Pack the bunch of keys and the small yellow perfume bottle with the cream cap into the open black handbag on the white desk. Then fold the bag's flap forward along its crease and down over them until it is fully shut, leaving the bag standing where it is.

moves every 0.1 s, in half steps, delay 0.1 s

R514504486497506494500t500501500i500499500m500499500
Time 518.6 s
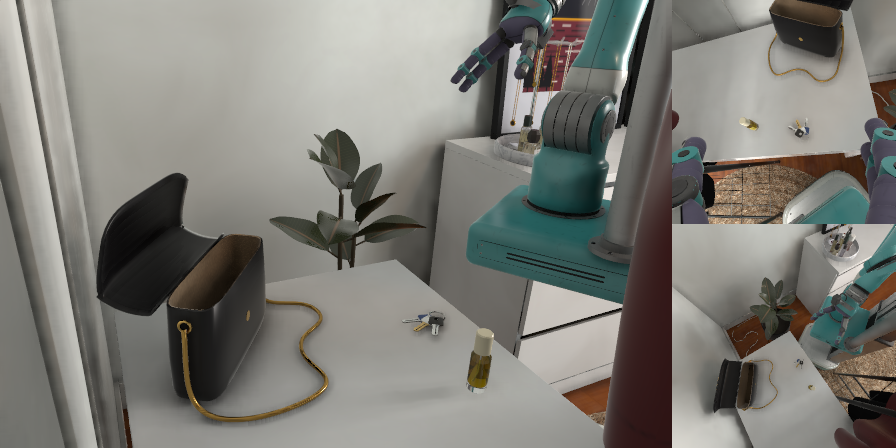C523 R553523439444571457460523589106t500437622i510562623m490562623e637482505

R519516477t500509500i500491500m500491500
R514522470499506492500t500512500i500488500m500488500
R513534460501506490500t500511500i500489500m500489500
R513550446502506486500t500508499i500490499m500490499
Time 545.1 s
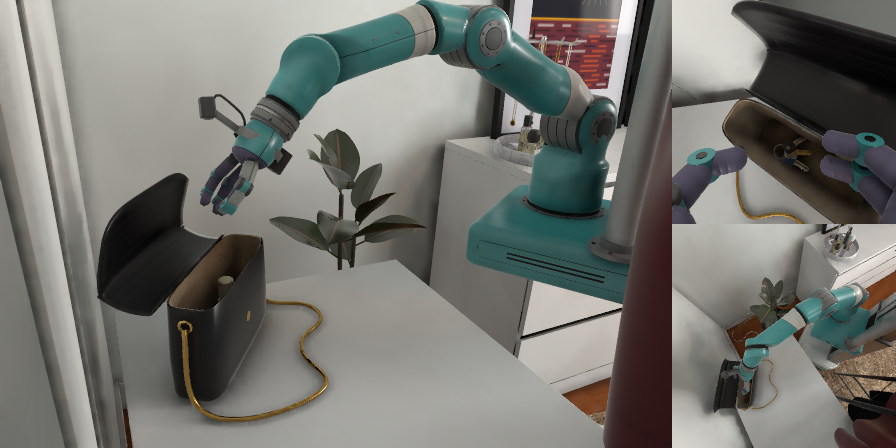C523 R464563402448574457456521588046t500469608i510530609m490530609e556513453

R500482512529490522500
R497482510529490522500
R495484511527490523500
R495486511527490523500
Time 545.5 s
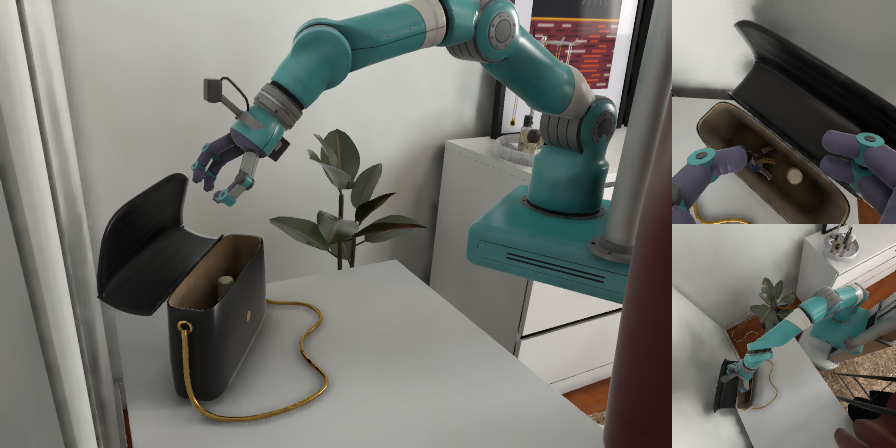C523 R461558405439572467448494585046t500469608i510530609m490530609e559510452

R493490511529490522500
R491494509529490522500
R491496509529490522500
R489498509529490522500
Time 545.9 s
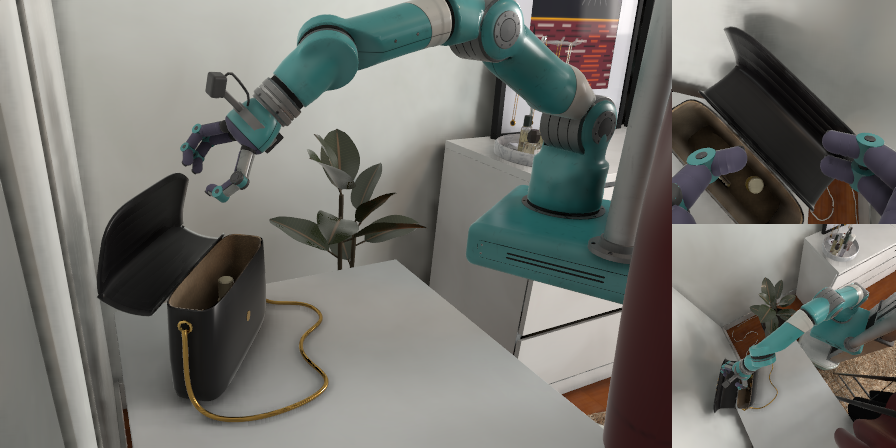C523 R458555407430567476444468577046t500469608i510530609m490530609e560510450

R489502507527488523500
R487504506527488523500
R487506508527488523500
R487510508527488523500
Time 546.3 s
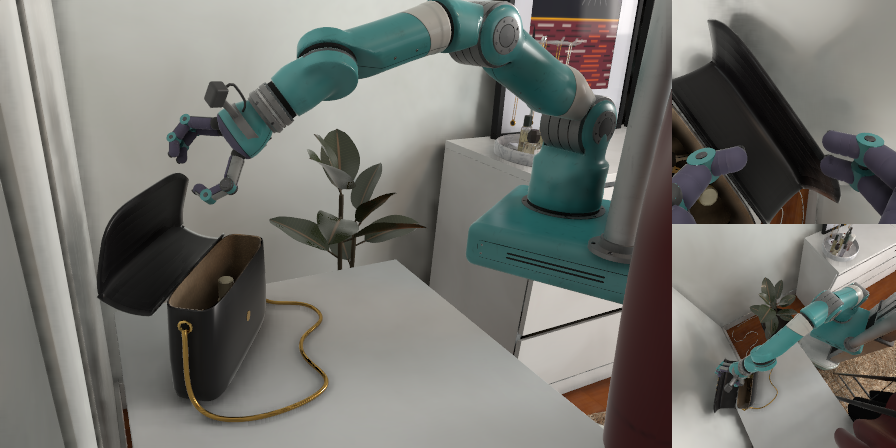C523 R453554408421559482445444562046t500469608i510530609m490530609e559511449

R485512508527488523500
R485512506527486523500
R491512505522488517500
R499512506516492512500
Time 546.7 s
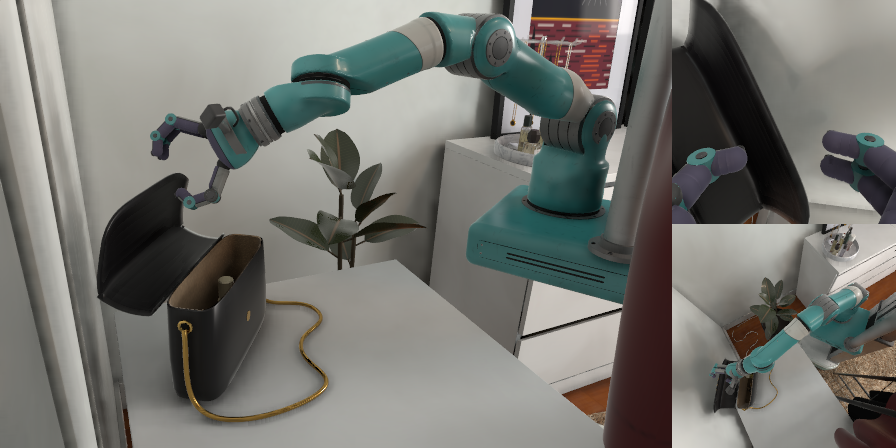C523 R447555410414549485450425544046t500469608i510530609m490530609e557515448

R507508505
R513508504502498504500
hold
R514506502500500500500
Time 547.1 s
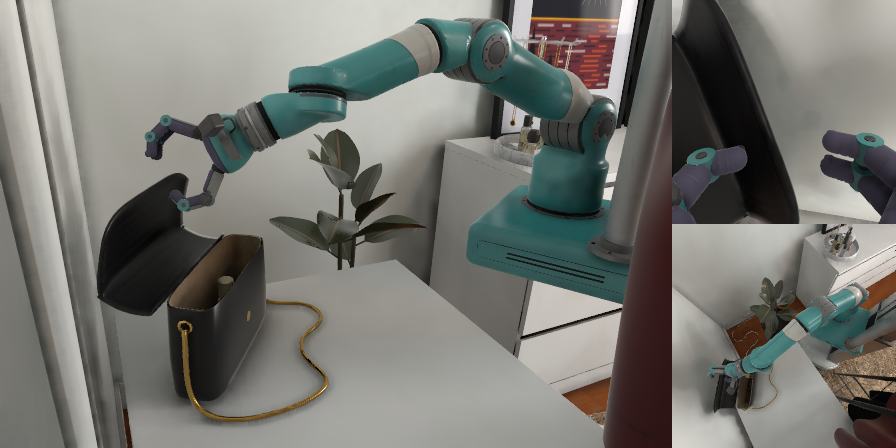C523 R445556410412545485452421538046t500469608i510530609m490530609e556517448

hold
hold
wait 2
R515508506
hold
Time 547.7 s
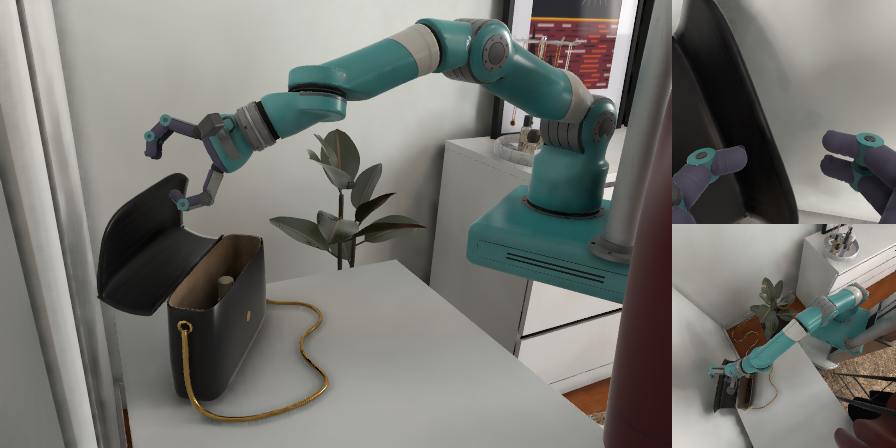C523 R445555410412546485452421539046t500469608i510530609m490530609e556517448

hold
hold
R513520504
R511534505
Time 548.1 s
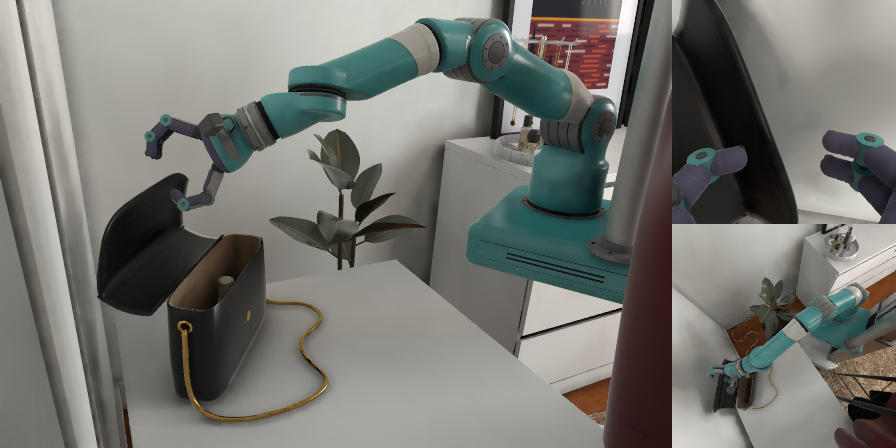C523 R445556410412545484452421539046t500469608i510530609m490530609e556517448

R508548503
R514550502
R536532497499502494500
R559510490501502490500
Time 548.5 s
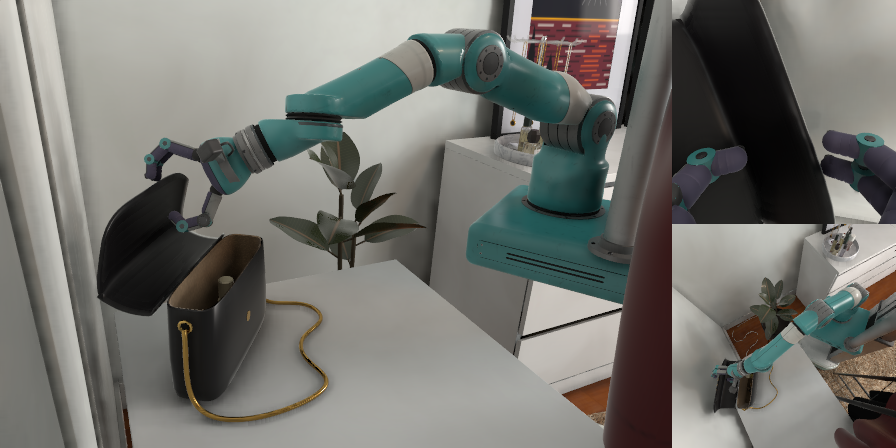C523 R445564410413546485452421539046t500469608i510530609m490530609e554521448

R579496484500502488500
R588494483500502486500
R592500482500502484500m500498499
R592512482500504482500
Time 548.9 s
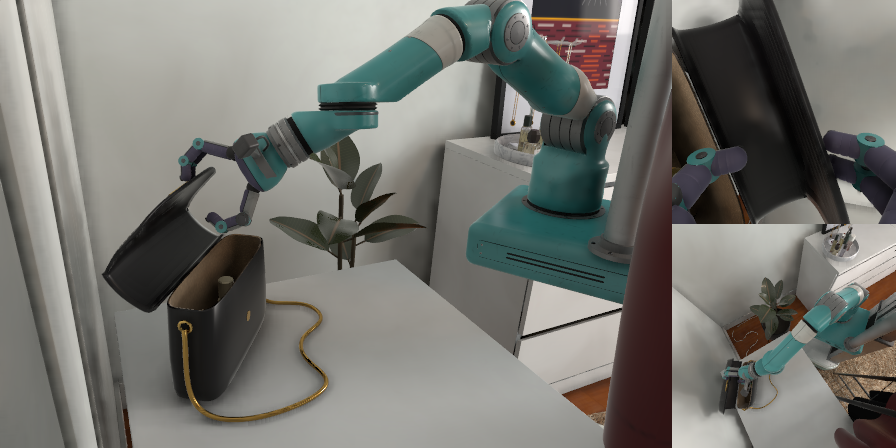C523 R459562406417554486446426540047t500469608i510530609m490532610e561510446

R588526483500504482500m500497499
R584538481500504482500
R576550482501502480500
R567560485501502480500
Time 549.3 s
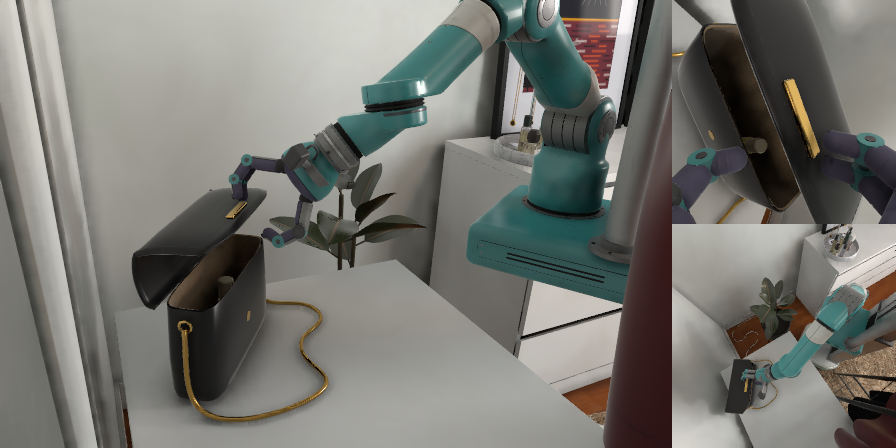C523 R477567402424564487438434542046t500469608i510530609m490530609e569502445

R553572489502504482500m500500501
R543580488502504484500
R527586490502502486500
R513588494500502486500
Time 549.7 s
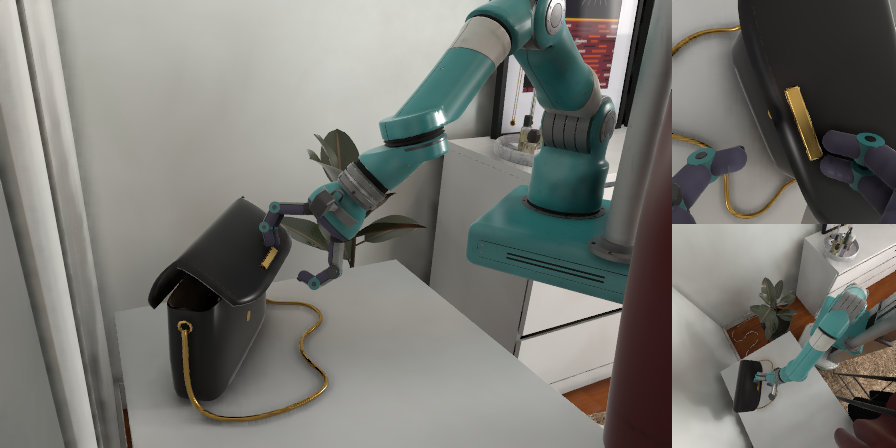C523 R486582399432573489431442542046t500469608i510530609m490530610e571505441

R502580498501502490500
R498566500501500494500
R498550500499500496500
R500538500499500496500
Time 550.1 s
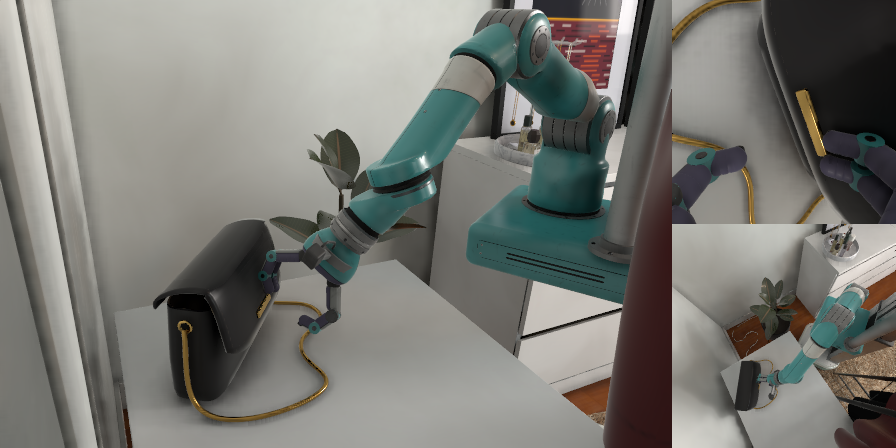C523 R486597398437577490427446543046t500469608i510530609m490530610e566514437

R500530500
R502524502500500498500
R504516501
hold
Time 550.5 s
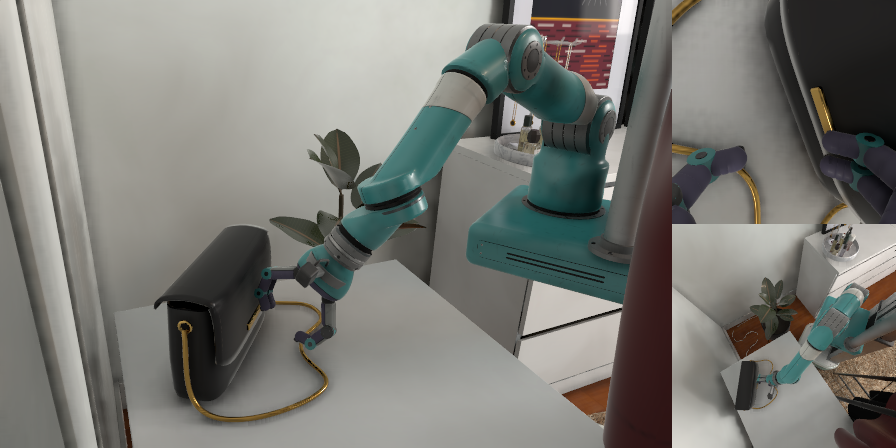C523 R485602398439578490426448543046t500469608i510530609m490530610e564519436

hold
hold
R524502499502500498500t500496504i500509509m500508507
R542494495501500496500t500491511i500515516m500512513
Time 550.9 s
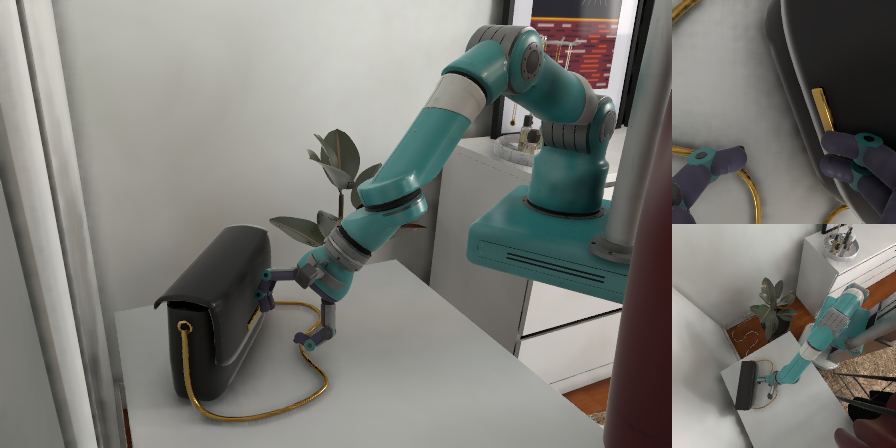C523 R485602398439578490426448543046t500469608i510530609m490530610e563519436

R561478492t500488513i500511513
R571460489i500504505
R561440490t500495504i500501501m500503502
R546430494500500502500m500502501
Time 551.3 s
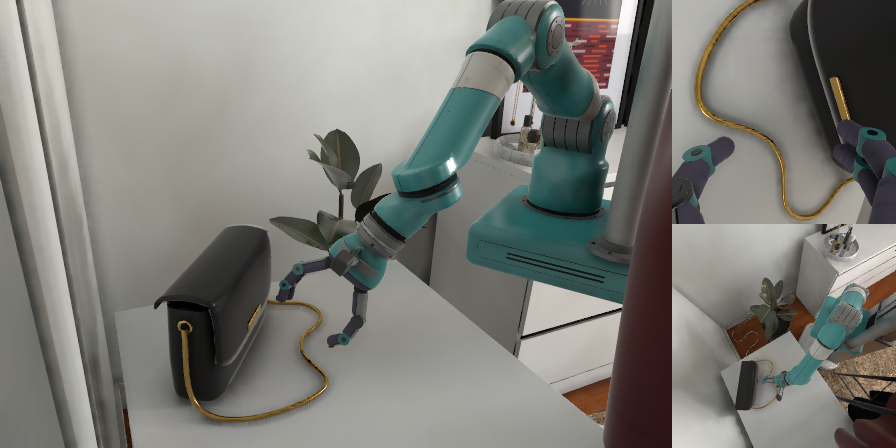C523 R497595396440579490426449543071t500457622i510543623m490542622e570511436

R532440496
R520458497t500499499
R512480498t500499500
hold
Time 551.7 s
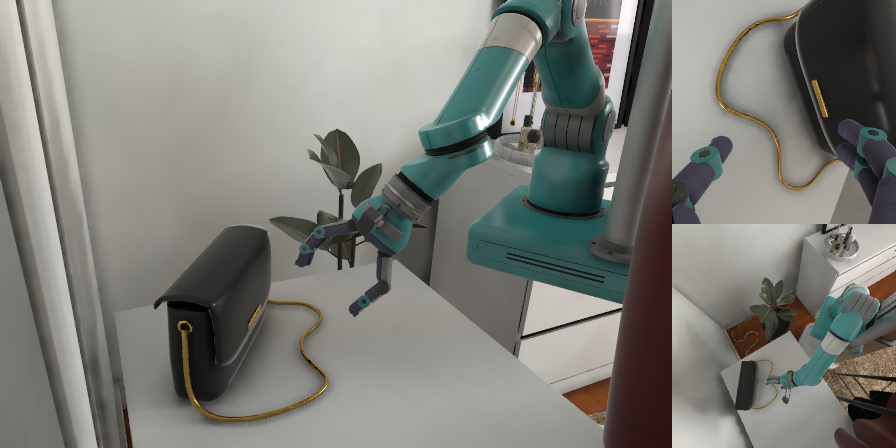C523 R502583395439578490426448543074t500456622i510544623m490544623e576502439

hold
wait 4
R504506499
hold
hold
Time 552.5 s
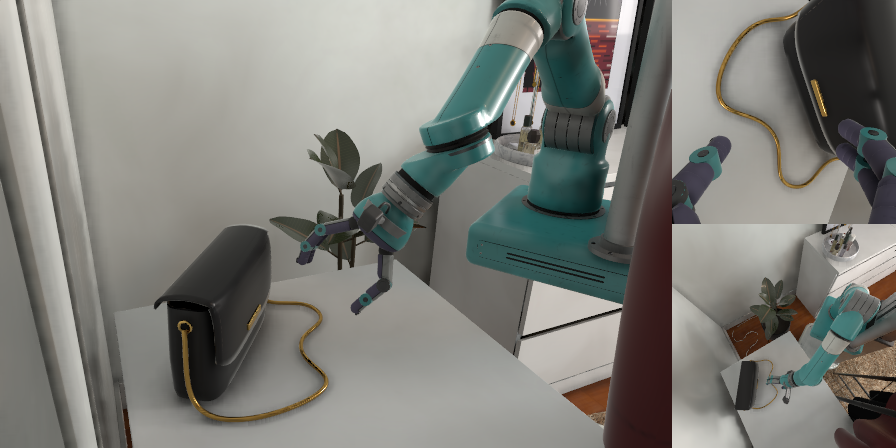C523 R502583395439579490426448543075t500455622i510544623m490544623e577501439

R504504499
hold
hold
hold
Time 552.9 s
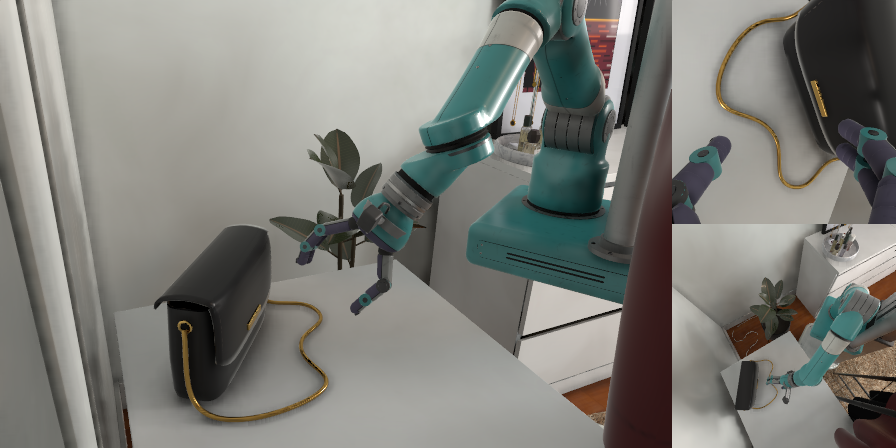C523 R502583395439579490426448543075t500455622i510544623m490544623e577501439

hold
hold
